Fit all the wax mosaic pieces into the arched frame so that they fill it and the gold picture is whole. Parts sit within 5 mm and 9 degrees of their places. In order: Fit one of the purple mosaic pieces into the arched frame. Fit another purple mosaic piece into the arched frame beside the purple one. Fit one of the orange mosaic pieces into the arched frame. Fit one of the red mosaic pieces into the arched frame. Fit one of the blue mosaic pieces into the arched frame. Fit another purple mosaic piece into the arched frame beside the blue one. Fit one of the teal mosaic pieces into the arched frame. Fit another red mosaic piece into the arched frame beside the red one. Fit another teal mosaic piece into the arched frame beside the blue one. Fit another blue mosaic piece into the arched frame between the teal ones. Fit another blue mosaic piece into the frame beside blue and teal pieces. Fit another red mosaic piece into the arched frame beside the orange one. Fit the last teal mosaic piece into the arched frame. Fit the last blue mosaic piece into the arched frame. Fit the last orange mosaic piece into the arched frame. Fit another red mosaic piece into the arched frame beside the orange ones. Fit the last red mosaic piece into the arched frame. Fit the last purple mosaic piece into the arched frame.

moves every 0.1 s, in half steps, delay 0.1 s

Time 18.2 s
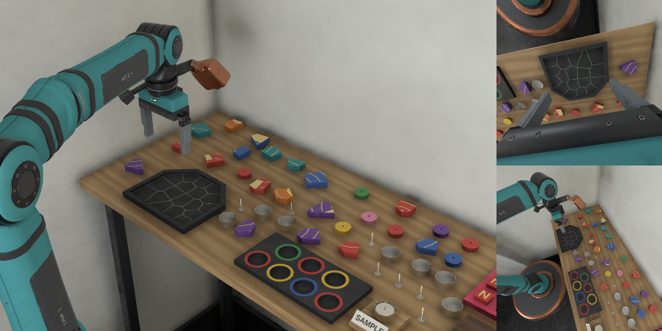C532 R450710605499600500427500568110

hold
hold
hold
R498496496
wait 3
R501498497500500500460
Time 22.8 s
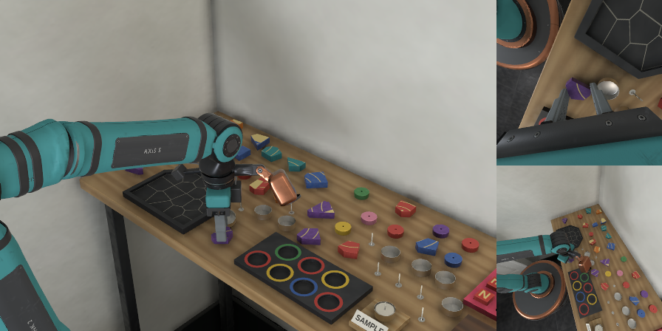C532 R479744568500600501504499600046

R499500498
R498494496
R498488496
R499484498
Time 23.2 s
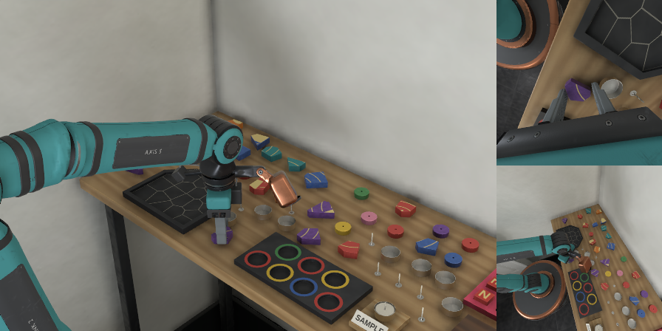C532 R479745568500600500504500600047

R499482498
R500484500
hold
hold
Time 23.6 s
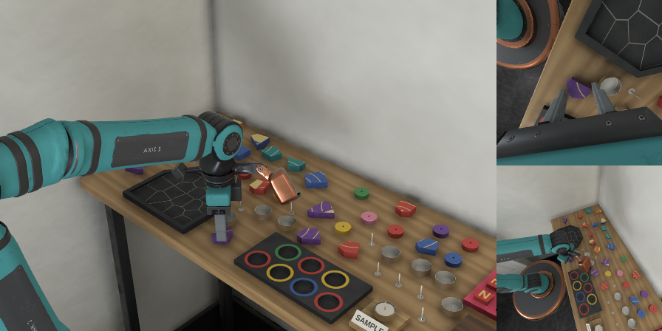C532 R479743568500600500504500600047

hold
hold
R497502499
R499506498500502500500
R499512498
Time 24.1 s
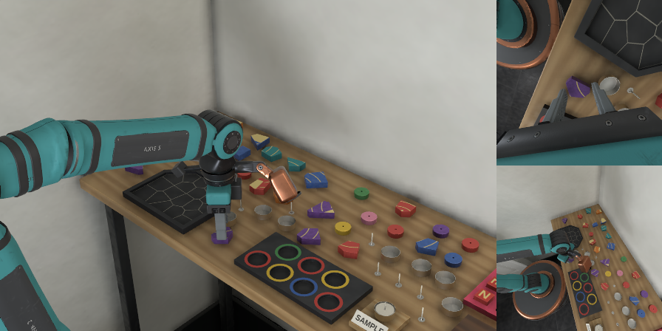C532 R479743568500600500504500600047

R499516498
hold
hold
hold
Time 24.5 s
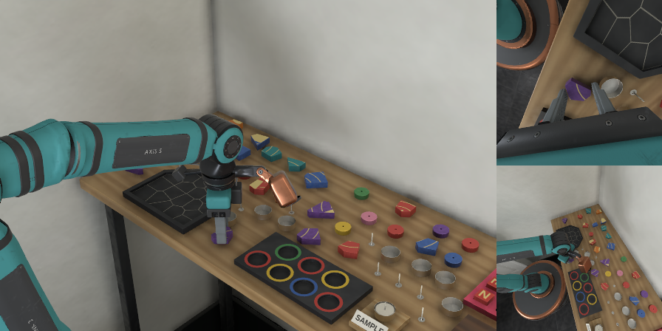C532 R479745568500600500505500600047

R499500498500500500484
hold
hold
hold
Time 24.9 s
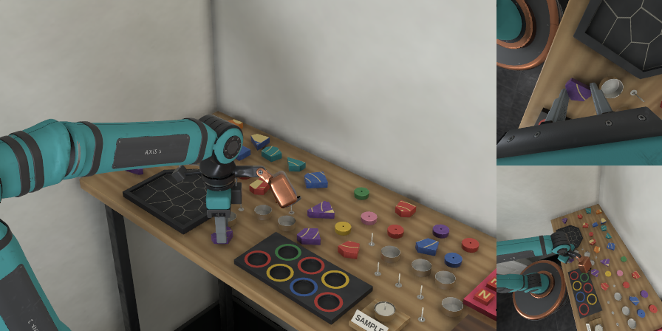C532 R479745568500600500505500600041

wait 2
R499478498
R497458499
R493438508
R485436519500498500500
R472454545
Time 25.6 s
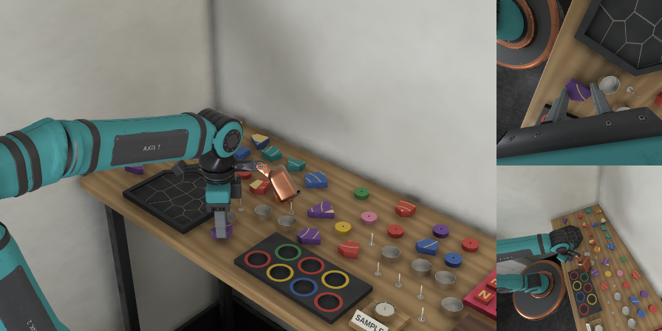C532 R479740568500600500505500600041

R457474569500496500500
R445492591500494500500
R438498604
R436498605501494502500
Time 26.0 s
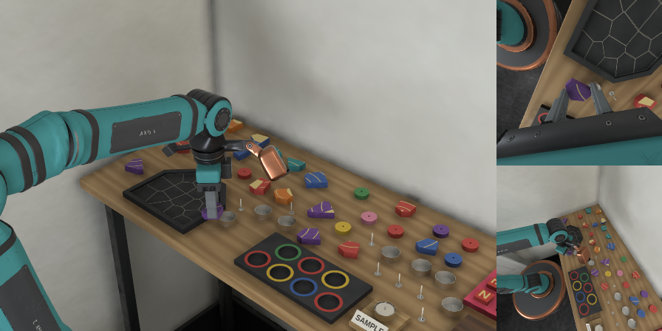C532 R473735578501600500503500600041

R440500596
R454512575501496502500
R469522548
R484522525
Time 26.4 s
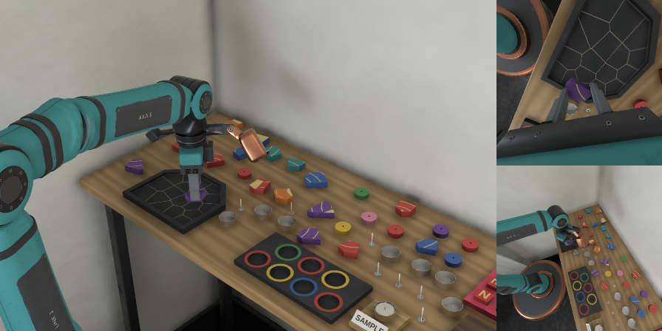C532 R464735594500600499500501600041

hold
hold
hold
R500508500502498499500
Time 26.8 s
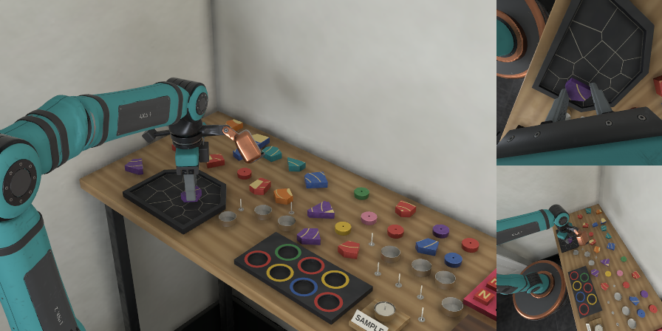C532 R462738597500600500500500600041

R500518500
R500528500
R499528498
R499520498
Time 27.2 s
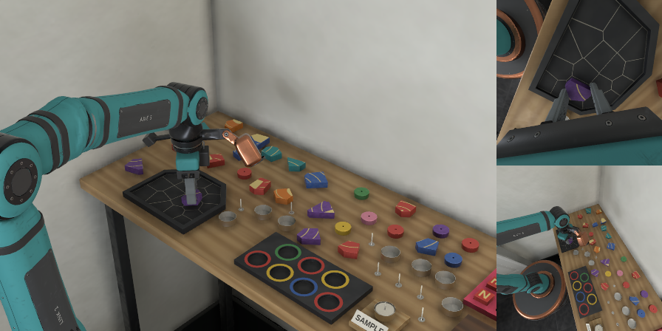C532 R462741597500600500499500600041

R499510498500500500510
R499502498500500500505
hold
hold
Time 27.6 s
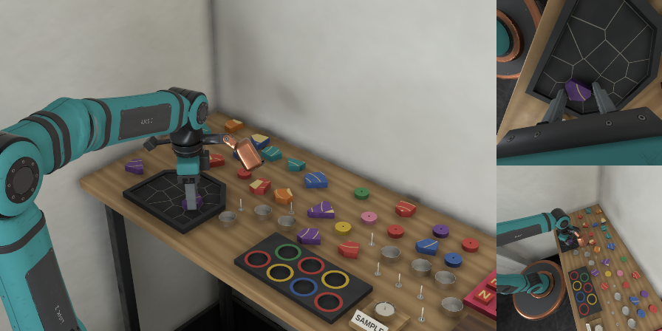C532 R462744597500600500499500600046

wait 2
R499480498
R501464497500500500513
R511454492500496500500
R527460483500488500500
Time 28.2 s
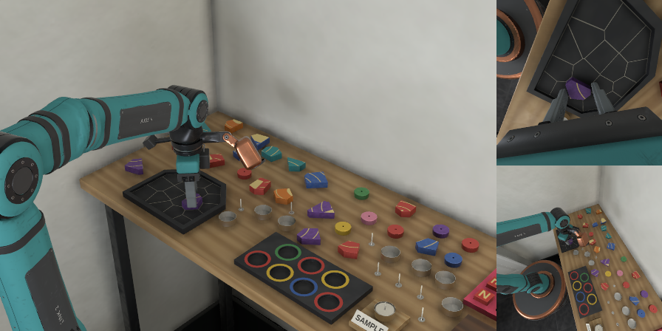C532 R462741597500600500499500600054

R562466467500474500500
R593470450500462500500
R623476433500450500500
R641484424500444500500
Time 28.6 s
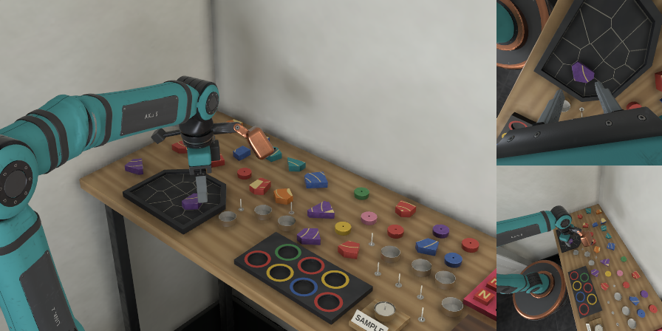C532 R470735593500600500487500599059

R649492419499440498500
R652496415499440498500
R654498414499438498500
R652498415499438498500
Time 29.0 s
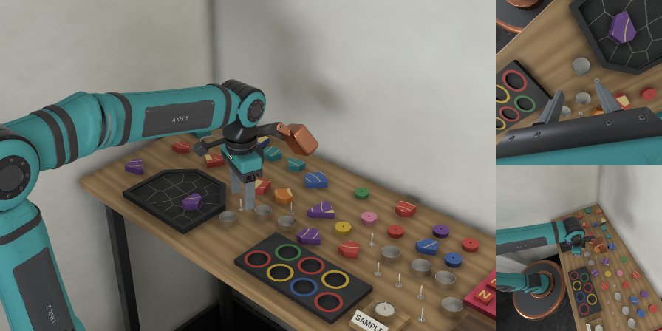C532 R493734581499600500456499590059

R646504421499442498500
R632508429501448497500
R601518443501460497500
R568526461499472498500
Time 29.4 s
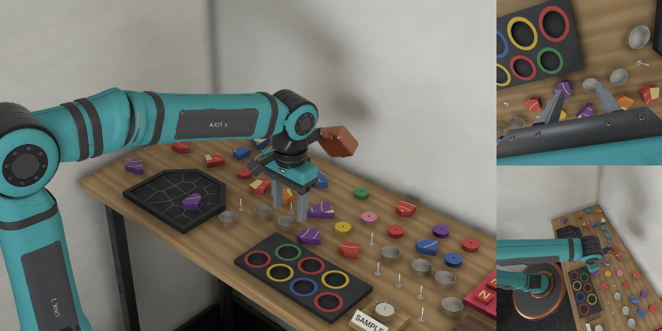C532 R518734568499600500428499570059

R534522479
R514512492499494498500
hold
hold
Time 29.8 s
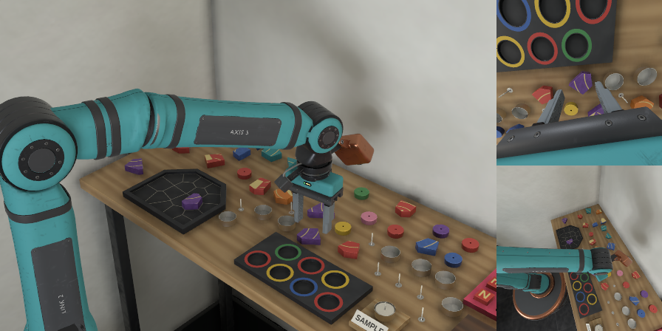C532 R527738563499600500420499560059

R497498499
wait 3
R498498501
hold
hold
R494502501500504500500
R492508502500506500500
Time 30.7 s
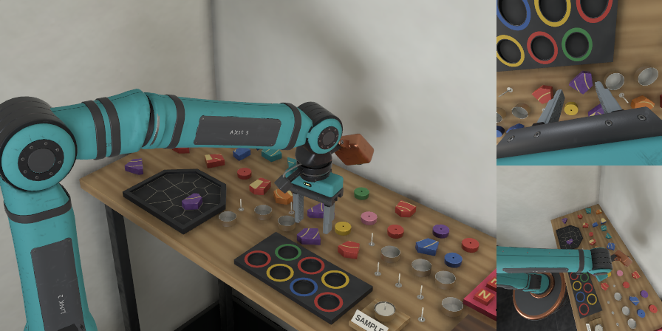C532 R527738563500600500420500560059

R490524503500506500500
R494536501
R496538500
R500528500
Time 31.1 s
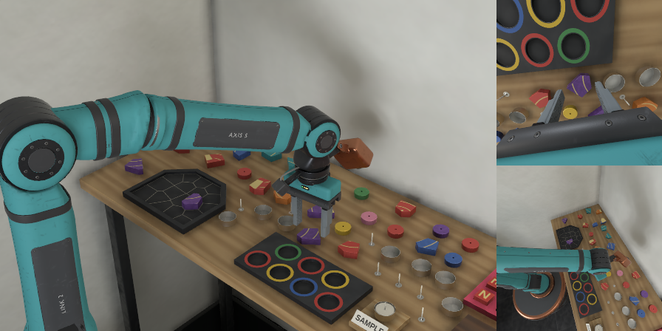C532 R526741564500600500422500563059

R497516499
hold
R497500499
hold
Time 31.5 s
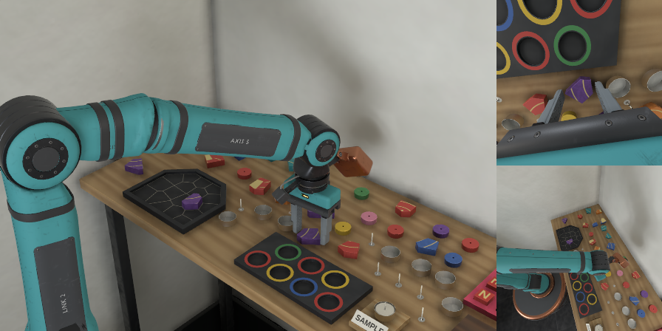C532 R526746564500600500422500563059

R500496500500500500479
hold
hold
hold
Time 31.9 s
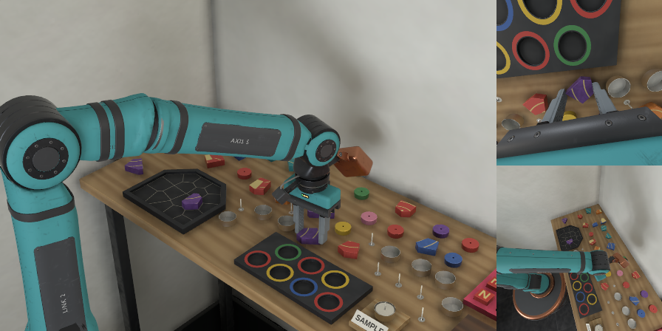C532 R526745564500600500422500563049

R497498499
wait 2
R497478499
R497456499
R488430504
R472420511
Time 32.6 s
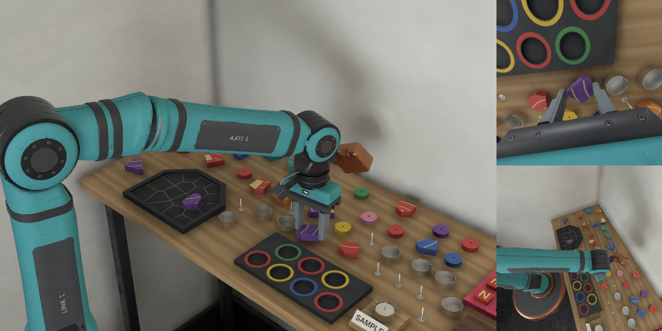C532 R526742564500600500422500563048

R441432525499502498500
R407454539500504500500
R380478551500506500500
R363490558
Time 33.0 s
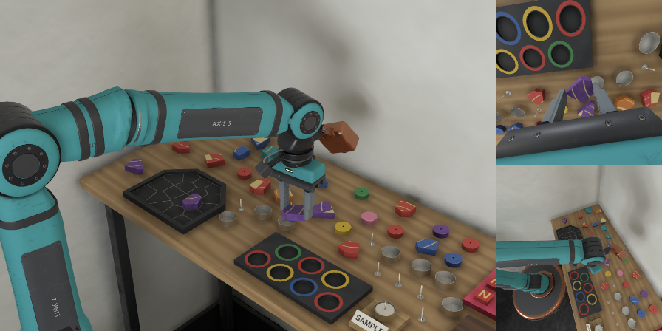C532 R516732568500600500423500564048

R358496565501504502500
R357498573501504502500
R364502585501506502500
R374506595501506502500
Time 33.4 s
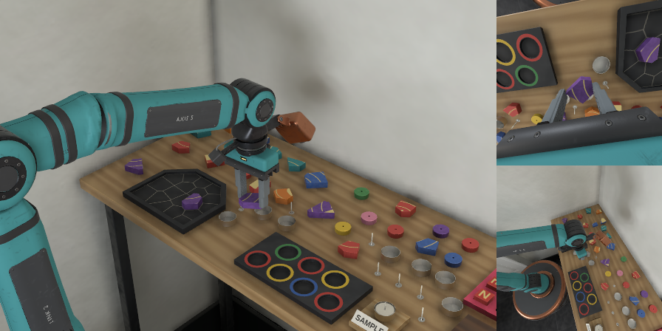C532 R493731579501600500425501566048

R394512603
R416520605501504502500
R445530587
R465538562
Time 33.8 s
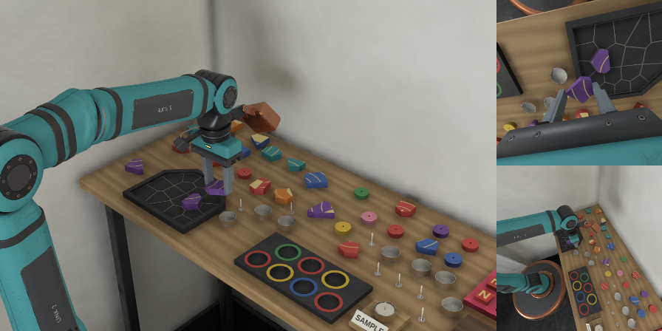C532 R476733596500600499426501568048

R483532532503502501500
R493518513
hold
hold
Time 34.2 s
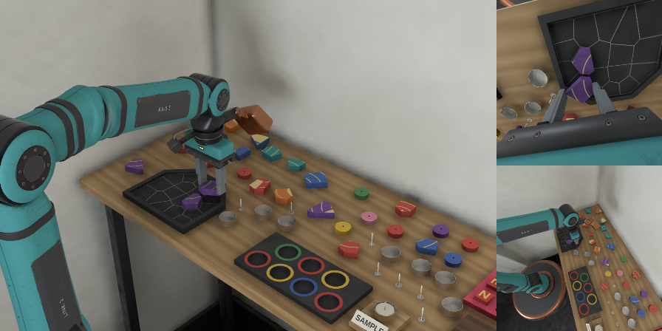C532 R473738602500600500427500568048

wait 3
R501498497
hold
hold
R501500497
R501502497
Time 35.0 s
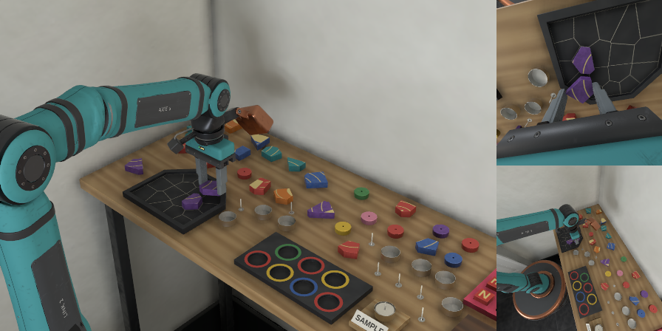C532 R473738602500600500427500568048

R500508496
R500512496
R498512496
R496510497
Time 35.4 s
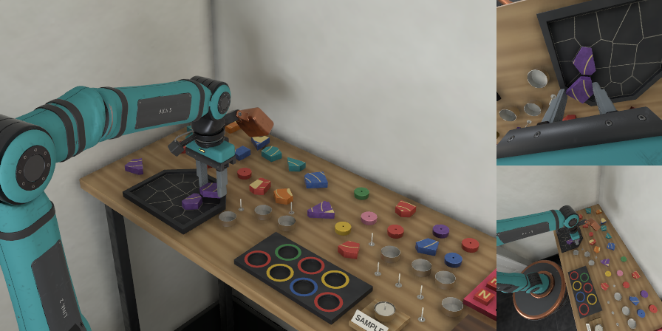C532 R473740601500600500427500568048

R496512497
R496516497
R499514498
R499508498500500500510
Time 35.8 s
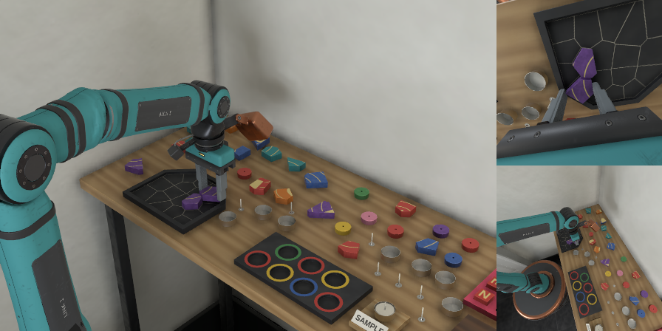C532 R473742601500600500427500568048

R499502498500500500505
hold
hold
hold
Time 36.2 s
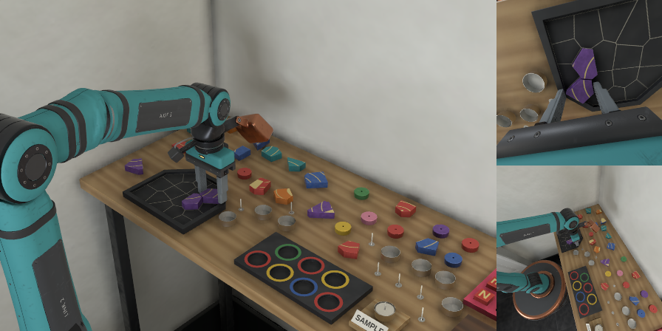C532 R473743601500600500427500568053

hold
R499480498
R502464499
R511458499500506500500
R529468498500516500500
R562482501500536500500
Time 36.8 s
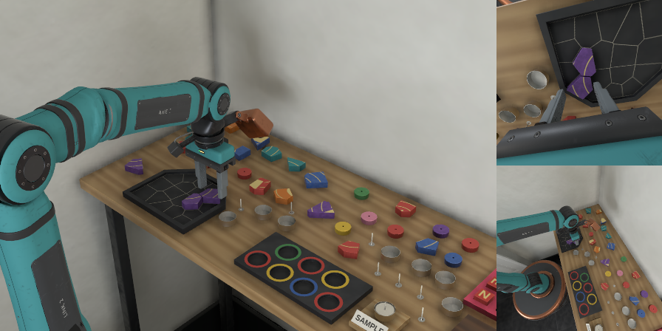C532 R473739601500600500427500569053

R596492500500554500500
R626498502500570500500
R644498502500578500500
R644498502499580498500
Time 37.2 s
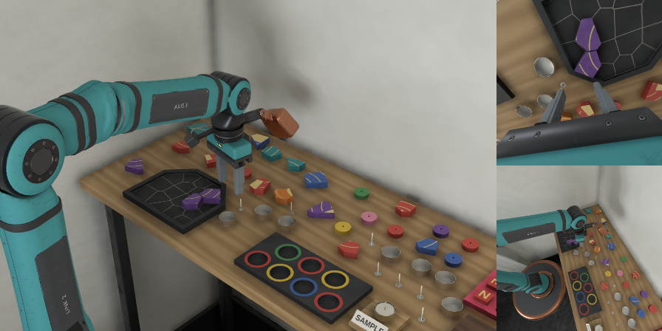C532 R486737601500600500448499585053

R634498500499574498500
R602500499499558498500
R570500499499538498500
R534500500499520498500
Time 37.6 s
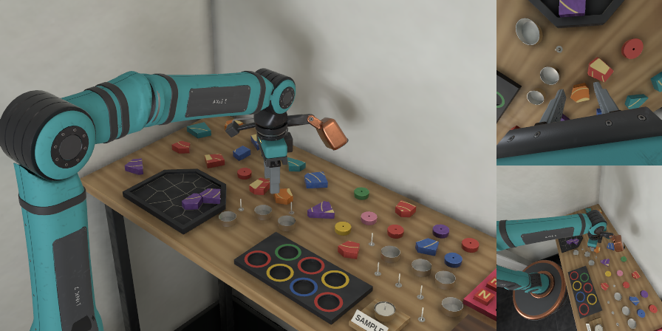C532 R509737602499600500488500599053

hold
R502500499
hold
hold
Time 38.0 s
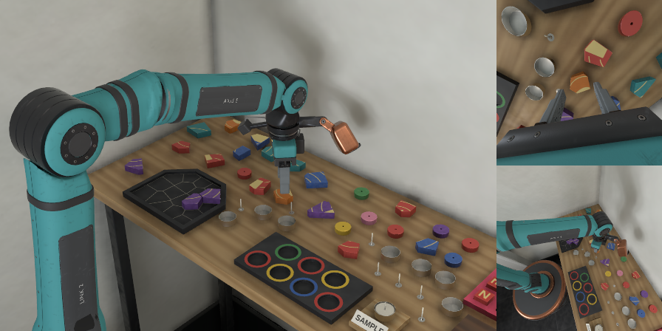C532 R513738602500600500497500600053

hold
R499520498
R499540498500498500500
R499548498
R499536498
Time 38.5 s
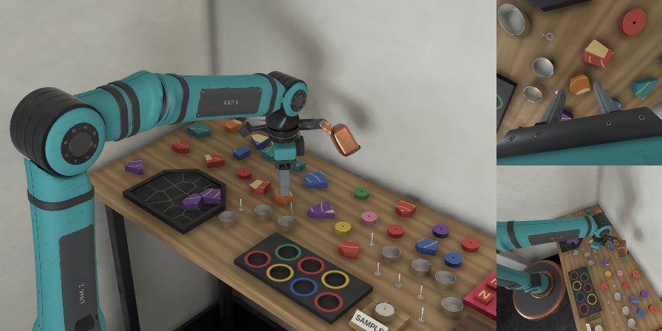C532 R514741602500600500496500600053

hold
R499504498
hold
R500498500502500499478
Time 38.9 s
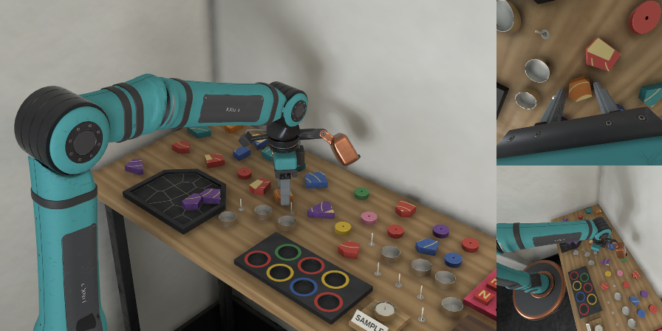C532 R514745602500600500496500600053

hold
hold
R497498499500500500500
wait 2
R499498498
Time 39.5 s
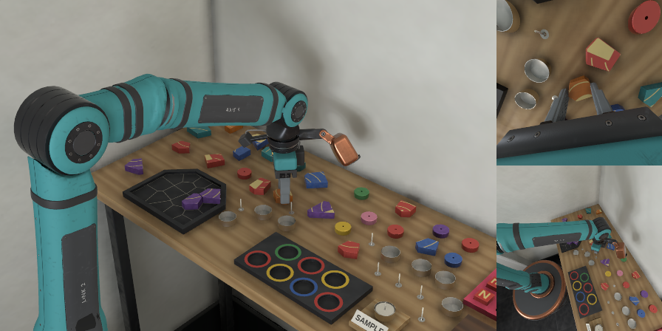C532 R514745602500600500496500600042

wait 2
R499478498
R497456499
R493438499500494500500
R485436501500482500500
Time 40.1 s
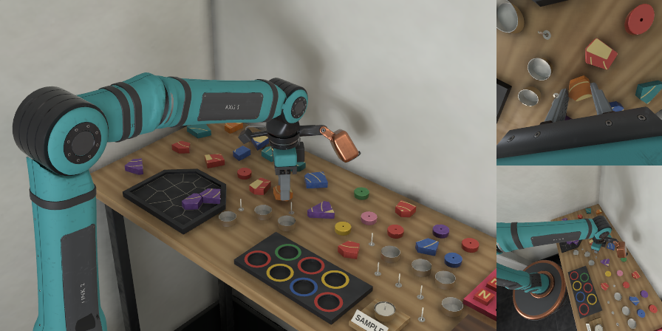C532 R514742602500600500496500600042

R471454505500462500500
R454476507500442500500
R439492508500424500500
R430496509500412500500
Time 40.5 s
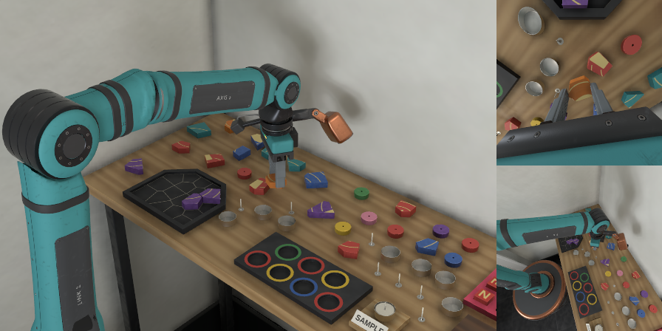C532 R509735603500600500473500596042

R428498510500408500500
R426498510500406500500
R426498510501406502500
R426498510501406502500
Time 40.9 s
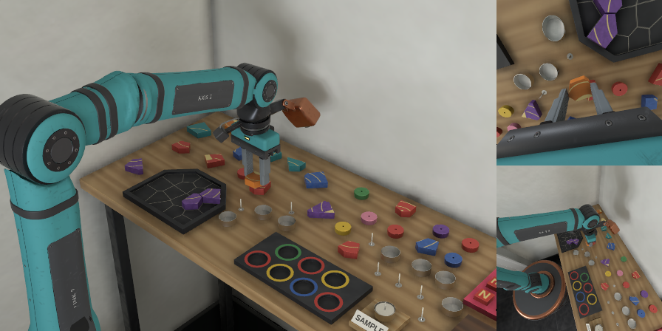C532 R497735604501600500428501569042

R426498510501406502500
R426498510501406502500
R425498509500406500500
R426496510500406500500
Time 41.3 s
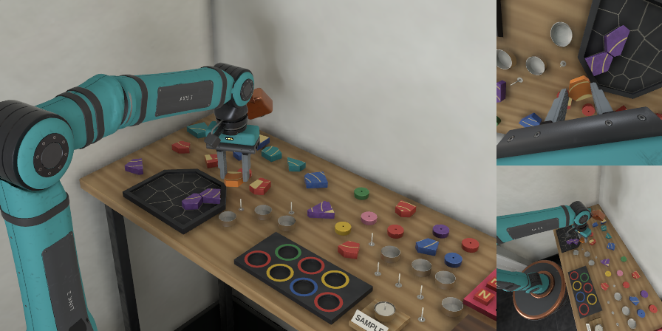C532 R485735606500600500402500522042

R426496510500406500500
R426498510501408502500
R431504510499412503500
R437510509499420503500
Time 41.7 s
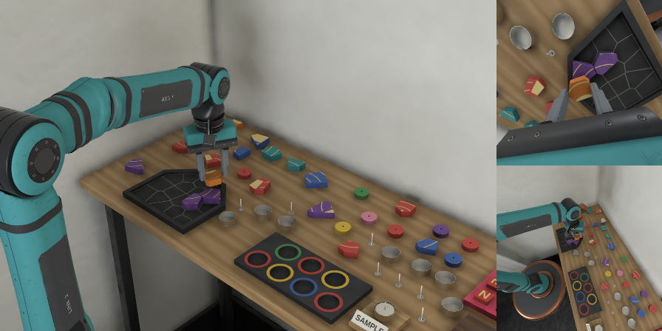C532 R472735608501600500405501468042

R451516506501438502500
R468516504501458502500
R484512500
R493504499500492500500
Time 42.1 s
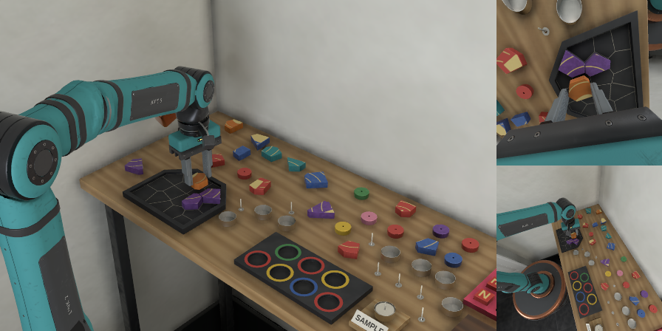C532 R465738610500600500422500437042

hold
R499498498
hold
hold
R501506497
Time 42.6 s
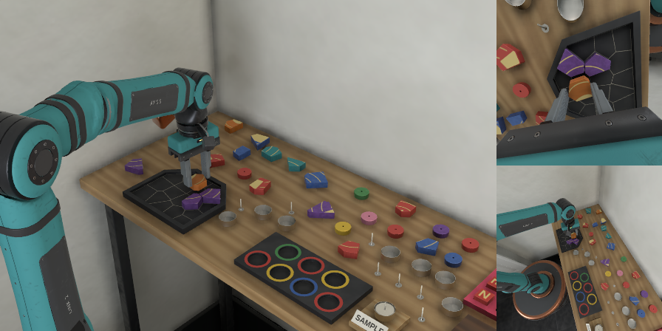C532 R464738610500600500423500436042

R501514497
R500516496
R501512493
hold
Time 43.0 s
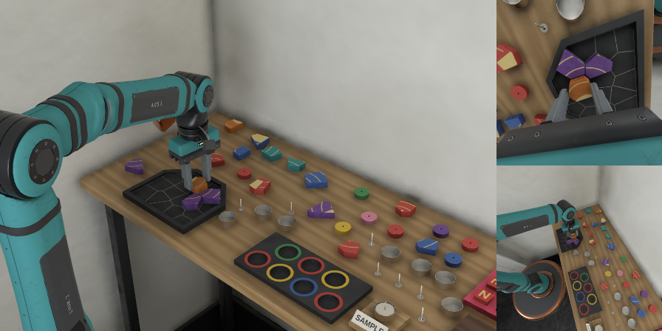C532 R464741609500600500423500436042

R499502494
R499508498
R499514498
hold
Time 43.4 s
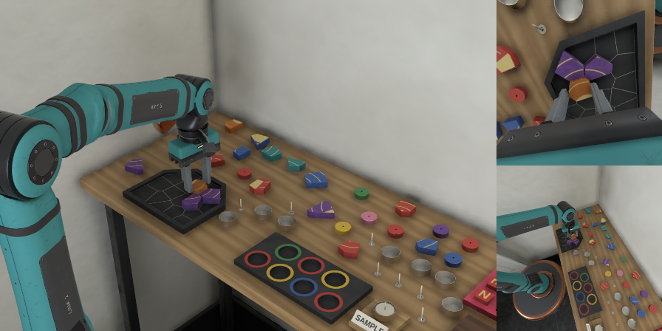C532 R464742609500600500423500436042

R499506498500500500510
R499500498500500500506
hold
hold
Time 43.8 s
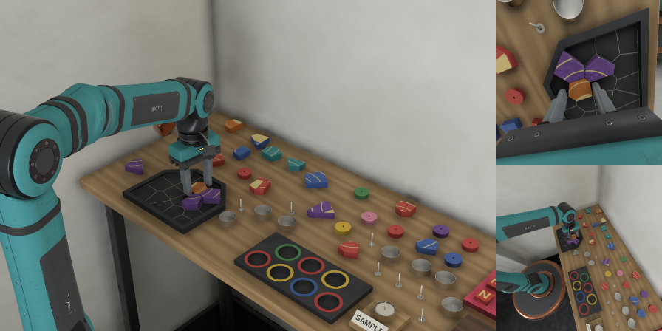C532 R464743609500600500423500436048

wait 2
R499482498
R501466497500500500510
R511458499500498500500
R525466500500496500500
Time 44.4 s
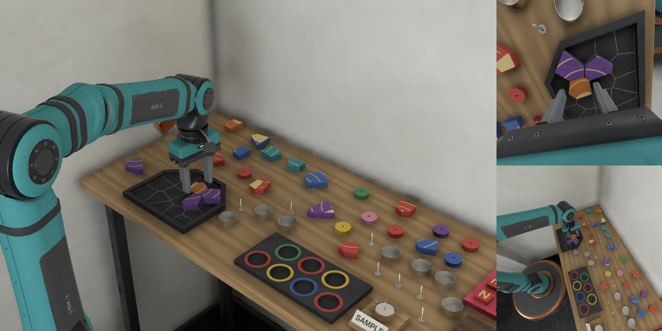C532 R464740609500600500423500436058

R555480504500490500500
R584492509500484500500
R613496512500478500500
R627500513500474500500
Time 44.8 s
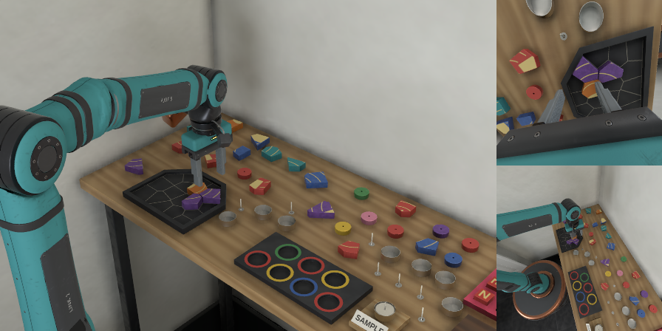C532 R474737610500600500427500431058

R629498512500474500500
R619498510502476499500
R591500508501482497500
R561500503501488497500
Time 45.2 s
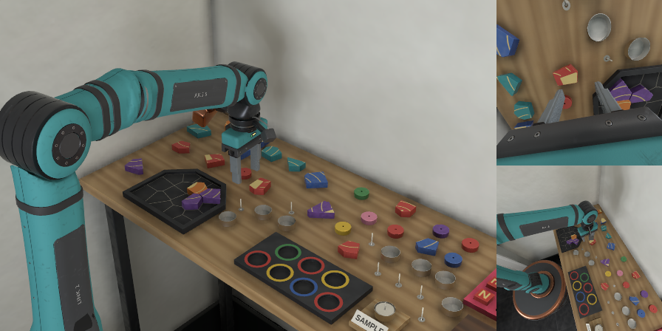C532 R495737612499600500438500422058

R530500500
R511500499
R502500499
hold
